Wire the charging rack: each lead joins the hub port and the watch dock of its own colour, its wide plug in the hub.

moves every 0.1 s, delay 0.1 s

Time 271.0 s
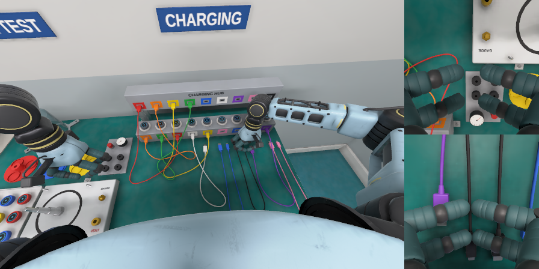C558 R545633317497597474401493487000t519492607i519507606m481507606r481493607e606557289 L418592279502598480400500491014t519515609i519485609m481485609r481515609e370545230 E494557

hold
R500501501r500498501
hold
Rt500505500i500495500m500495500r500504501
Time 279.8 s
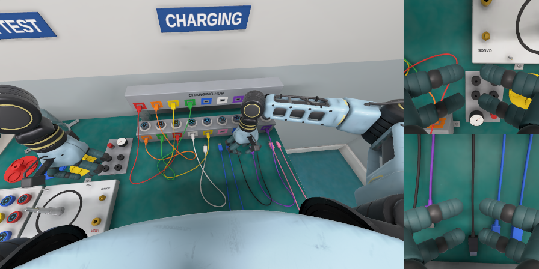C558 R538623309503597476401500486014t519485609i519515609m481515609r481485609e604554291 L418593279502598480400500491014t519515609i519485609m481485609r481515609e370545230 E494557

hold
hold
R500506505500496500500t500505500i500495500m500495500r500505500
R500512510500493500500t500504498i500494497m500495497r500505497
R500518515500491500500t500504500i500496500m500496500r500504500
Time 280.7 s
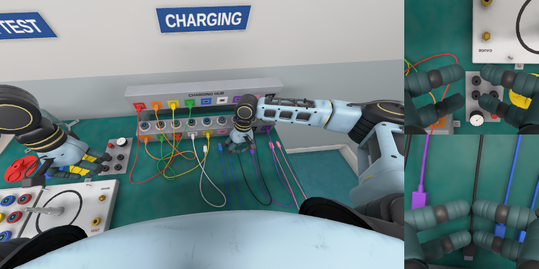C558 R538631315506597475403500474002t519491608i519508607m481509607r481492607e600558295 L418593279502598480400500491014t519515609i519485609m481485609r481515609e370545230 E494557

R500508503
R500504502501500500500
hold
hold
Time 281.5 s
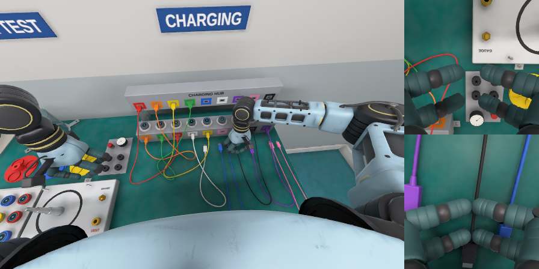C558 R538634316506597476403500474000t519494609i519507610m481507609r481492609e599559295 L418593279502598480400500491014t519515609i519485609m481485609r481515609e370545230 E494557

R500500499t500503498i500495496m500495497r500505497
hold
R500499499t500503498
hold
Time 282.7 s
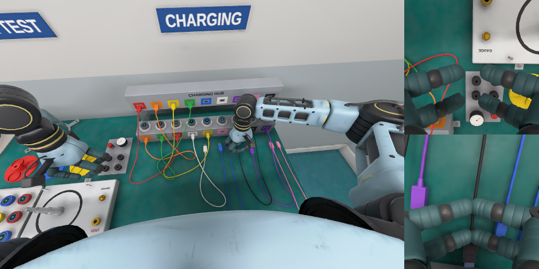C558 R538628315506597476403500474000t519495609i519506609m481505608r481494609e601556294 L418593279502598480400500491014t519515609i519485609m481485609r481515609e370545230 E494557

R502479494t500506496i500491493m500492494
R501487496m500491493r500509493
Rt500506495i500490492
Rt500506495i500489491m500490492r500510492
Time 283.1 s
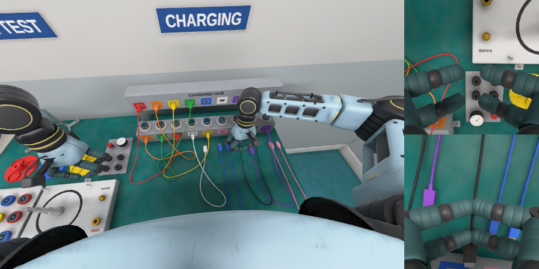C558 R538622313506597476403500474000t519495608i519506609m481505608r481494609e602553293 L418593279502598480400500491014t519515609i519485609m481485609r481515609e370545230 E494557

Rt500507495
Rt500507495i500488491m500489491r500511491
R501498499t500507494i500488490
R503488501t500508494i500487490m500488490r500512490
R507477504i500487489
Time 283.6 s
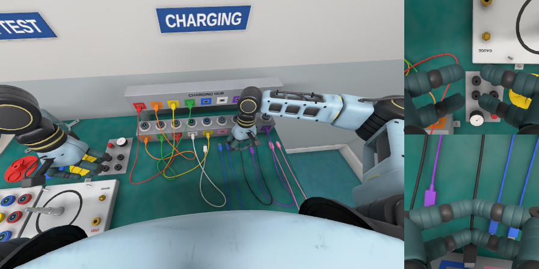C558 R538621313506597476403500474000t519495608i519505609m481505608r481494609e602553293 L418593279502598480400500491014t519515609i519485609m481485609r481515609e370545230 E494557

R518470511500502500500m500487489r500513489
R530468518499503500500t500509493i500486488m500487488r500514488
R540470525499504500500
R545472528499503500500t500509492i500485487m500486487r500514487
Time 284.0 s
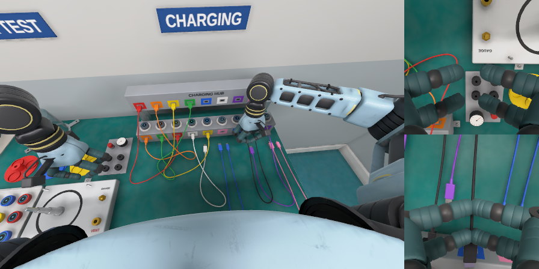C558 R547610319505597475403499477000t519495608i519505609m481505608r481494609e607549289 L418593279502598480400500491014t519515609i519485609m481485609r481515609e370545230 E494557

R547474530499504500500i500485486r500515486
R547474530499504500500t500510492i500484486m500485486
R546475530500504500500i500484485m500485485r500516485e506490494
R544477530500503500500t500510492m500484485e502491496
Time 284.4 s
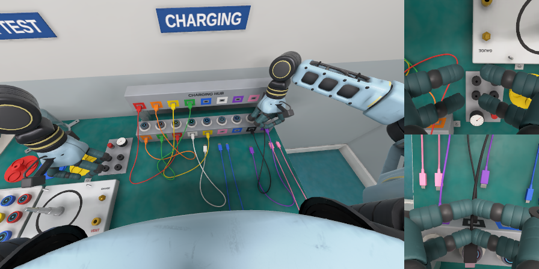C558 R563601330503596474402498482000t519495608i519505609m481505608r481494609e610546285 L418593279502598480400500491014t519515609i519485609m481485609r481515609e370545230 E494557

R534485528500503500500t500511491i500483484m500484484r500517484e496493505
R522493525i500483483
R511498517t500511490i500482483m500483483r500517483
Ri500482482m500482482r500518482
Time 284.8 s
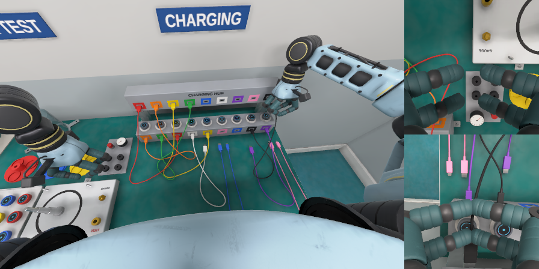C558 R572597339502596473401497484000t519496608i519505609m481505608r481494609e609544286 L418593279502598480400500491014t519515609i519485609m481485609r481515609e370545230 E494557

Rt500512490
Rt500512489i500481481m500482481r500519481
Ri500481480m500481480r500519480
hold
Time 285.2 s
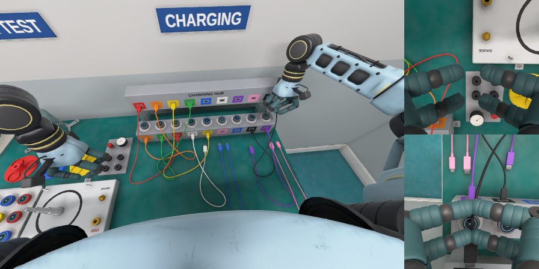C558 R573597339502596474401498484000t519496608i519505609m481505609r481494609e609544287 L418593279502598480400500491014t519515609i519485609m481485609r481515609e370545230 E494557

R500499501
R499499505500501501500
R498499510501502502500
R498499511501502502500
R499499509
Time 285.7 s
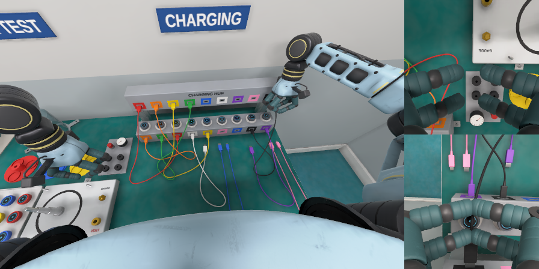C558 R572597342501597474401497486000t519496608i519505609m481505609r481494609e607545288 L418593279502598480400500491014t519515609i519485609m481485609r481515609e370545230 E494557

R499499507
R499499506
R499500509
R499500511
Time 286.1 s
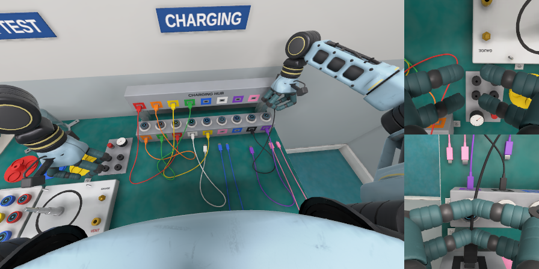C558 R572597344500597474401496486000t519496608i519505609m481505609r481494609e606545290 L418593279502598480400500491014t519515609i519485609m481485609r481515609e370545230 E494557

R499499515
R499499517
R498500516
R499500511
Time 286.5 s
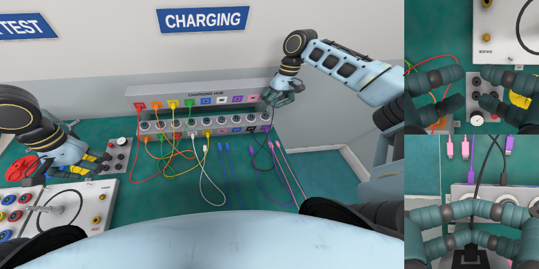C557 R572597349500596474401496486000t519496608i519505609m481505609r481494610e603545294 L418592280502598480400500491014t519515609i519485609m481485609r481515609e370545232 E494557

R500500507
R500500502r500519478
R500500500
R500500499
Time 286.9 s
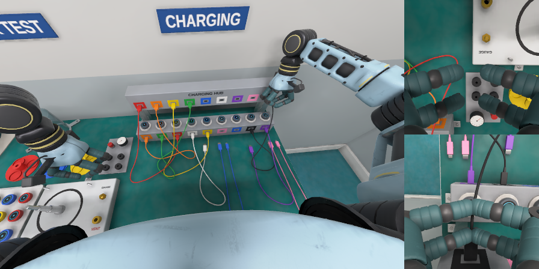C557 R572597348500597475401496486000t519496608i519505609m481505609r481494610e604545293 L418593280502598480400500491014t519515609i519485609m481485609r481515609e370545231 E494557

hold
hold
R499500502
R499500503
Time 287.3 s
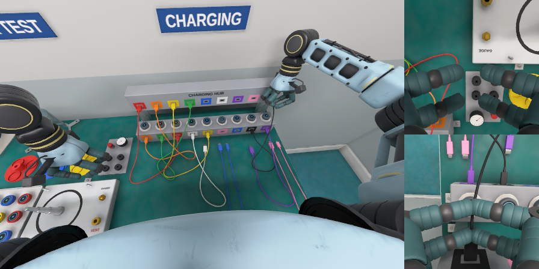C558 R572597347500597475401496486000t519496608i519505609m481505609r481494610e604545292 L418593280502598480400500491014t519515609i519485609m481485609r481515609e370545231 E494557

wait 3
Rt500511490i500483482m500483481r500517481
Rt500503496i500492491m500492490r500508490
Rt500493501i500505499m500505498r500496498
Rt500490502i500510501m500510500r500491500
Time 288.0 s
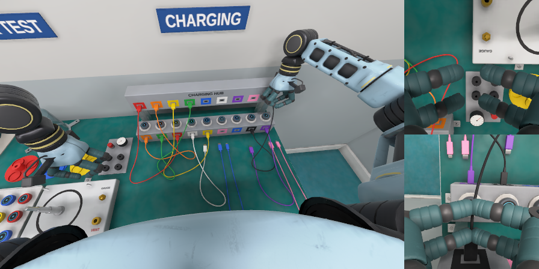C558 R572597347500597475401496486000t519495607i519505608m481505609r481494609e604545293 L418593280502598480400500491014t519515609i519485609m481485609r481515609e370545231 E494557

Rm500511501r500490501
Rt500495501m500509502r500490501
Rm500504500r500491501
Rm500501500r500493501
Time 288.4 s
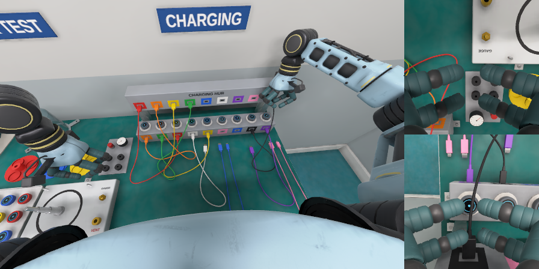C558 R572597348500597475401496486012t519486609i519514609m481516609r481485608e604545292 L418593280502598480400500491014t519515609i519485609m481485609r481515609e370545231 E494557

Rm500499500r500498501
Rr500502500
R500498497r500504500
R500498497r500503500
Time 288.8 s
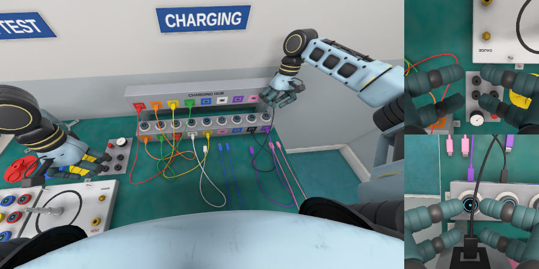C558 R572597348500597474401496486013t519485609i519515609m481515609r481482609e604545292 L418593279502598480400500491014t519515609i519485609m481485609r481515609e370545230 E494557

R500495493
R498491484
R491493474
R480501466500501500500
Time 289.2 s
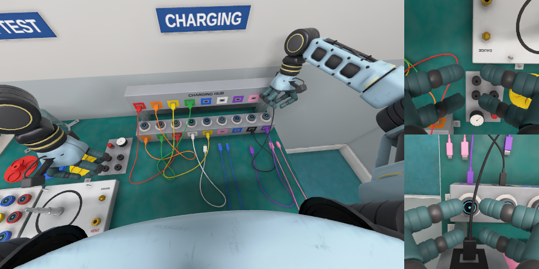C558 R571595344500597475401496486013t519485609i519515609m481515609r481485609e607544289 L418593279502598480400500491014t519515609i519485609m481485609r481515609e370545230 E494557

R470512462500501499500e509502491
R464520461e505504495
R461524462499501499500e501505499
R460526462499502500500e498508502
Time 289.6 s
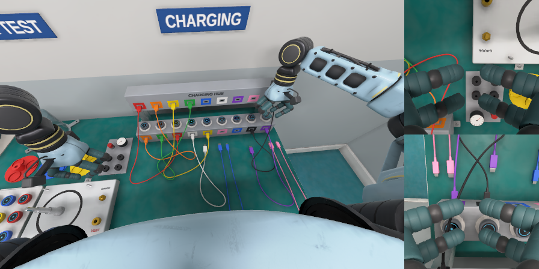C558 R561600332501597475401498487013t519485609i519515609m481515609r481485609e609546287 L418593279502598480400500491014t519515609i519485609m481485609r481515609e370545230 E494557

R460526462500502500500e495508505
R460526462
R460526462500501500500
R460526462500502500500
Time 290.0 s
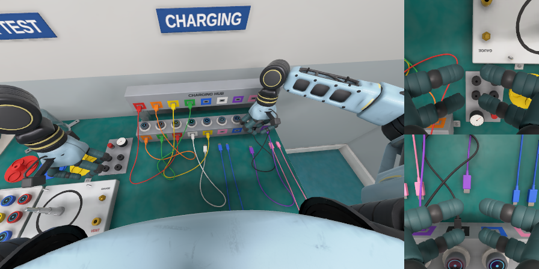C558 R547609320502597476401499489013t519485609i519515609m481515609r481485609e607549289 L418593279502598480400500491014t519515609i519485609m481485609r481515609e370545230 E494557

R461526463
R462526464
R468525469500501500500
R476524477
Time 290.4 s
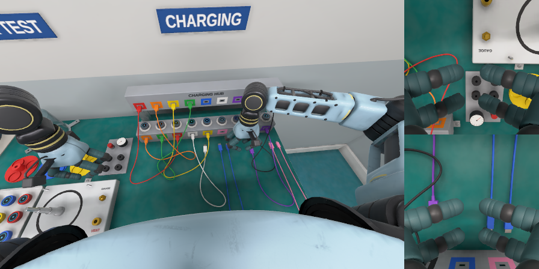C558 R534618307503597476400500490013t519485609i519515609m481515609r481485609e602554293 L418593279502598480400500491014t519515609i519485609m481485609r481515609e370545230 E494557

R486519485e491507507
hold
hold
hold
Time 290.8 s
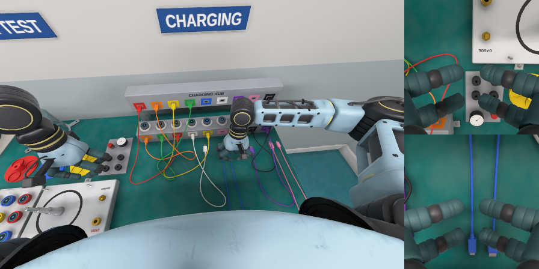C558 R529624303503597476400500491013t519485609i519515609m481515609r481485609e599555295 L418593279502598480400500491014t519515609i519485609m481485609r481515609e370545230 E494557

hold
R500507505500501502500t500502499i500498499m500498499r500502499
R499514511499501504500t500506496i500490494m500491494r500509494
R499519515499501505500t500502499i500497498m500497498r500503498
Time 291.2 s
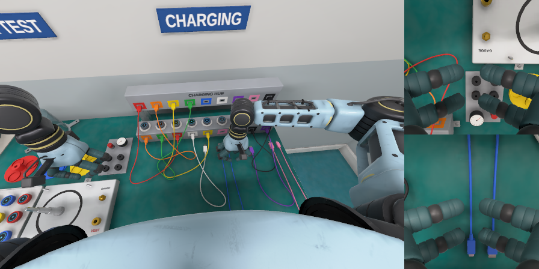C558 R529626304501597475400498492009t519487608i519512608m481513608r481487608e600556295 L418593279502598480400500491014t519515609i519485609m481485609r481515609e370545230 E494557

R499520515500501505500t500506496i500490493m500490494r500510494
R499518511500501504500t500501502i500501503m500500503r500500503
R500516506t500503499i500495498m500495498r500505498
R500512504t500498503i500503504m500503504r500497504
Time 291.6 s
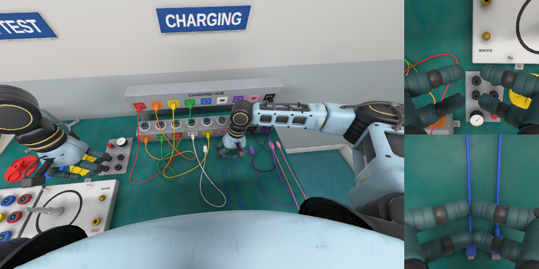C558 R528632309496597474400493493000t519491607i519507606m481508606r481492606e599559295 L418593279502598480400500491014t519515609i519485609m481485609r481515609e370545230 E494557

R500508503t500499502i500503503
hold
hold
hold
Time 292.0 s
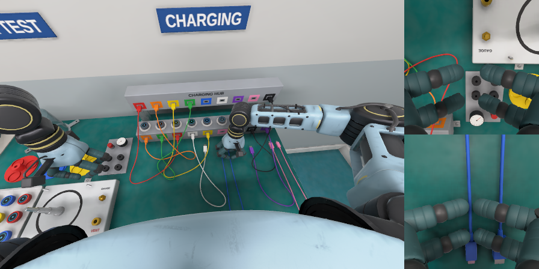C558 R528634310495597474400493493004t519490609i519510609m481510609r481491608e598560295 L418593279502598480400500491014t519515609i519485609m481485609r481515609e370545230 E494557

Rt500505500i500495500m500495500r500504501
hold
Rt500505500i500495500r500504501
Rt500502499i500497498m500497498r500502499
Rt500503497i500495496m500495496r500504497
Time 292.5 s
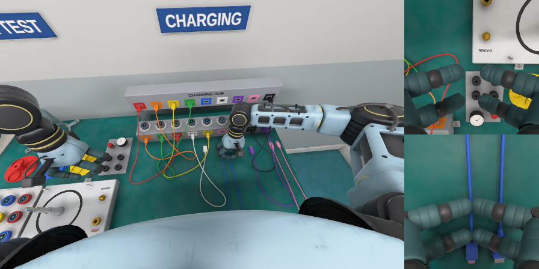C558 R528634310495597475400493493000t519494610i519507610m481507609r481493609e598560295 L418593279502598480400500491014t519515609i519485609m481485609r481515609e370545230 E494557

Ri500495496m500495497r500505497
Rt500503498
Rr500504498
R500499500
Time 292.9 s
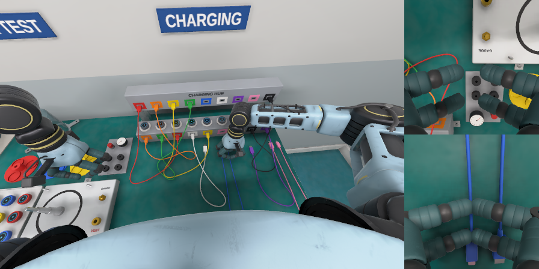C558 R528634310495597475400493493000t519494609i519506609m481506609r481493608e598560295 L418593279502598480400500491014t519515609i519485609m481485609r481515609e370545230 E494557

hold
R500498499
R501498499
R501495499
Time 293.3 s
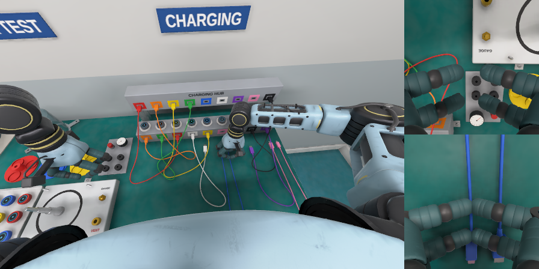C558 R528634310495597475400493493000t519494609i519506609m481505609r481494609e598560295 L418593279502598480400500491014t519515609i519485609m481485609r481515609e370545230 E494557

R501490498500500499500t500503498i500495497m500496497r500504497
R501483495501499497500r500505497
R501475492501499496500t500504497i500494496m500495496r500506496
R501473492500499496500i500493496m500494496
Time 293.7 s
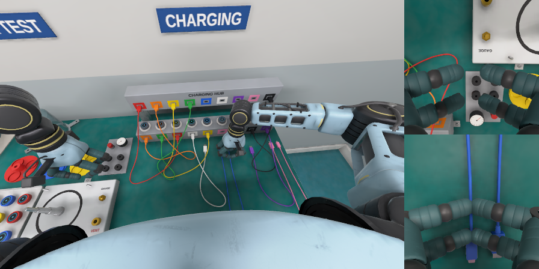C558 R528630309497597475400495492000t519494609i519506609m481505609r481494609e599558295 L418593279502598480400500491014t519515609i519485609m481485609r481515609e370545230 E494557

R501475493500499496500i500493495m500494495r500507495
R502483495500499497500t500505497i500492495m500493495
R501491497t500505496i500492494m500492494r500508494
hold
